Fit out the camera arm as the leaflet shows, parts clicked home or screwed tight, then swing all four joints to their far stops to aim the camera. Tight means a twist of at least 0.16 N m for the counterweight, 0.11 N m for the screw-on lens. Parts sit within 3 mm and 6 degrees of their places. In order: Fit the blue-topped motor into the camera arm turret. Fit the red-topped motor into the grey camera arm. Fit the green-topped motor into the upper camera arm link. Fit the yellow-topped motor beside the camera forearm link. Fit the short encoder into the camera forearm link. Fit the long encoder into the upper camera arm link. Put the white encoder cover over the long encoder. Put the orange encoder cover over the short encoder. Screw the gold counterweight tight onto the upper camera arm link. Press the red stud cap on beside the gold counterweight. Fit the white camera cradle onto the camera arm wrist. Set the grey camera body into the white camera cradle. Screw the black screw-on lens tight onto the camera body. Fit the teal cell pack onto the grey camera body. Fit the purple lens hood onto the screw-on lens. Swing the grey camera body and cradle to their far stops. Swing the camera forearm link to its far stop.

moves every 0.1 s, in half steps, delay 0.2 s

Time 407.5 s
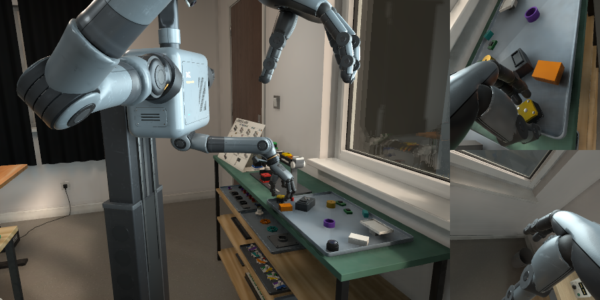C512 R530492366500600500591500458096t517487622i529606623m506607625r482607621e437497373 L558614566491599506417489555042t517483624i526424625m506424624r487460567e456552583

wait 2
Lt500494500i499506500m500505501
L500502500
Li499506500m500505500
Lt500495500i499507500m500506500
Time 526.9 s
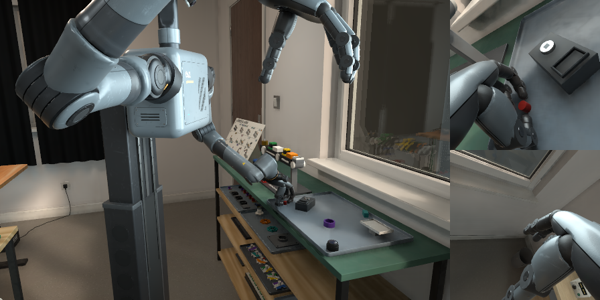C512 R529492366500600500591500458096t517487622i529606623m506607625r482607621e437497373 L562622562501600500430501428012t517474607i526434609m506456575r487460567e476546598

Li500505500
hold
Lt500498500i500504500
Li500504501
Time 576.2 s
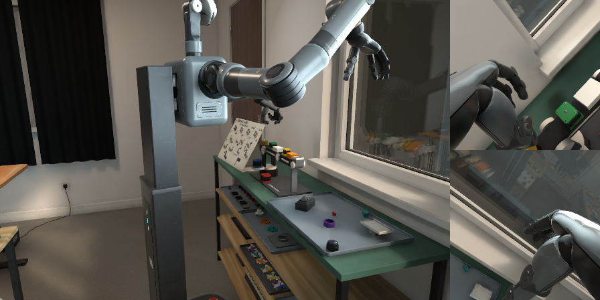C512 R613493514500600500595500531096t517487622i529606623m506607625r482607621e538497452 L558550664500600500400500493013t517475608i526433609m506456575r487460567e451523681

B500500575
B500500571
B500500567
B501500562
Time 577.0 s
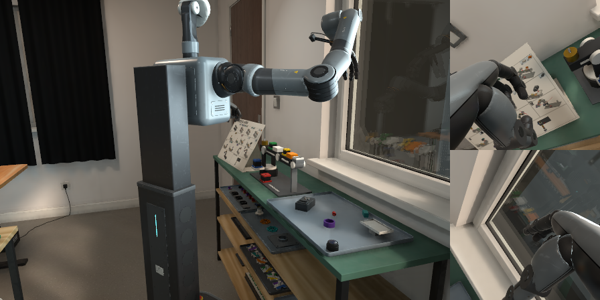C512 R618493579500600500575500566096t517487622i529606623m506607625r482607621e574497494 L507550694500600500411500454013t517475608i526433609m506456575r487460567e401523667

B500500532
L502498499 B500500526
R502500499 B500500520
R502500499 L502500499 B500500513
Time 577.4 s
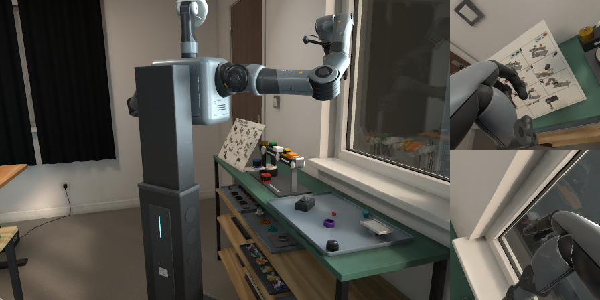C512 R614493596500600500567500574096t517487622i529606623m506607625r482607621e581498508 L492550698500600500417500444013t517475608i526433609m506456575r487460567e388523659

R500500497 L502500499 B500500506
B495500507
L502500499 B483500519
R498498497 L498498497 B469499537
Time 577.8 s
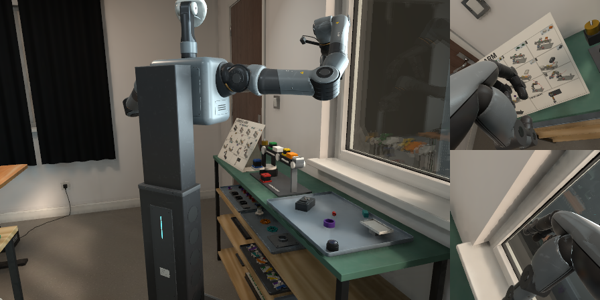C512 R613493601500600500564500576096t517487622i529606623m506607625r482607621e583498513 L487550699500600500419500441013t517475608i526433609m506456575r487460567e384523655

R491494492 B457498553
B448497564
R489494493 L489496493 B442496569
B440496570
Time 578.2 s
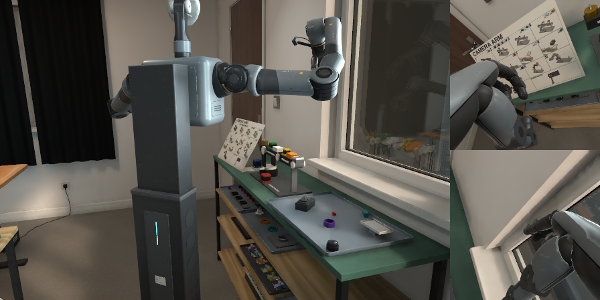C512 R601494606499600500555501584096t517487622i529606623m506607625r482607621e581498515 L464550689500600500426500432013t517475608i526433609m506456575r487460567e370523637

B443496566
B449497558
B459498547
R504502505 L504502505 B470499533
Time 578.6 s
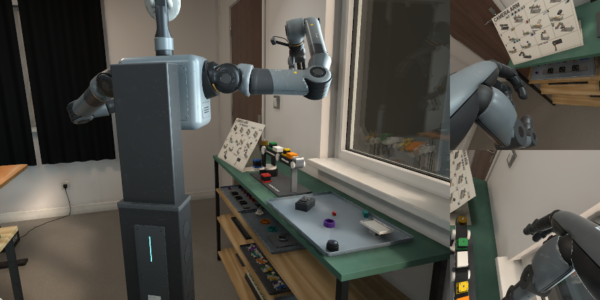C512 R576493611500600500536500593096t517487622i529606623m506607625r482607621e577497518 L426549663500600500442501419013t517475608i526433609m506456575r487460567e345523594

B484499517
R506504508 L506504508 B496500503
B501500493
B501500487
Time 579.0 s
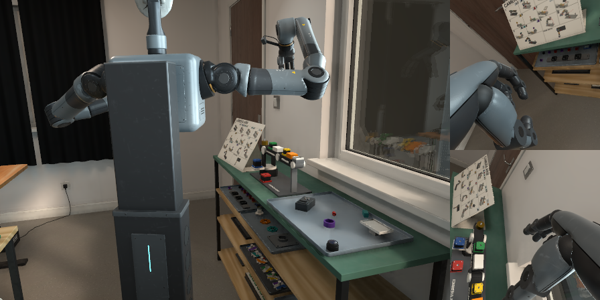C512 R566492610500600500528500596096t517487622i529606623m506607625r482607621e575498519 L412549649500600501449501414013t517475608i526433609m506456575r487460567e335523569

L501500502 B500500483
B499500477
R498496491 B498500472
L502498499500502500500 B499500466
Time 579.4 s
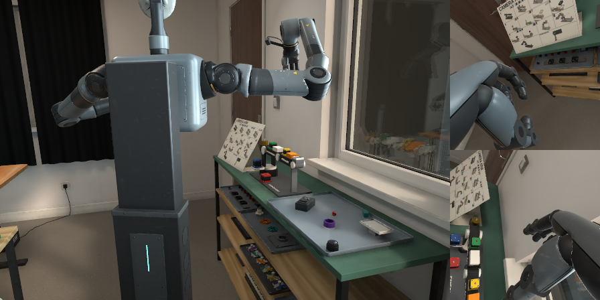C512 R571493606500600500532500595096t517487622i529606623m506607625r482607621e575498514 L419550653500600500446500416013t517475608i526433609m506456575r487460567e338523573

R503502500 B499500461
B499500456
B498500451
B498500446
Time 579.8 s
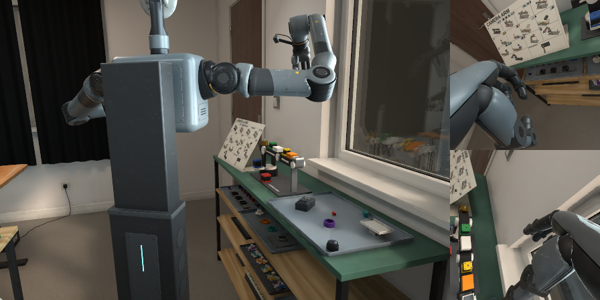C512 R581493591500600500542500591096t517487622i529606623m506607625r482607621e575498501 L434549654500600500437500423013t517475608i526433609m506456575r487460567e344523583

L499498496 B498500442
B498500438
R502500499 B497500434
B497500430
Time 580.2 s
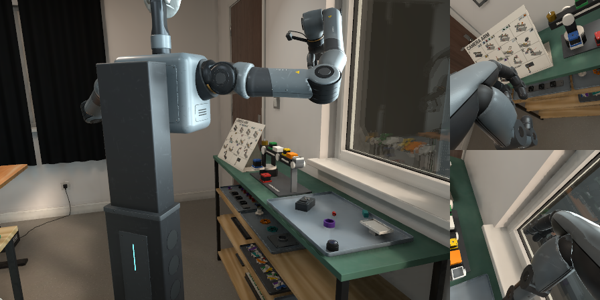C512 R592493567500600500556500583096t517487622i529606623m506607625r482607621e572498480 L457549653500600500425500434013t517475608i526433609m506456575r487460567e357523597

L502500499 B497500426
B497500423
B497500420
B497500418
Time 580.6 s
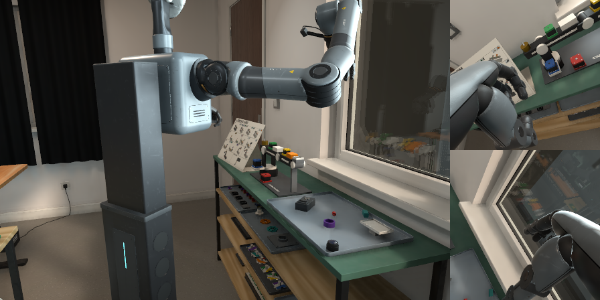C512 R600493534500600500572500569096t517487622i529606623m506607625r482607621e562498454 L487550646500600500413500451013t517475608i526433609m506456575r487460567e376523612

B497500416
B497500414
R499500498 B497500413
B497500412
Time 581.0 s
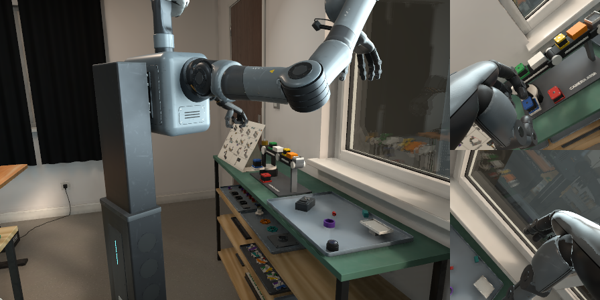C512 R601493494500600500587500549096t517487622i529606623m506607625r482607621e545498426 L518550631500600500403500474013t517475608i526433609m506456575r487460567e402523624

B497500411
B497500411
B497500411
B496500413
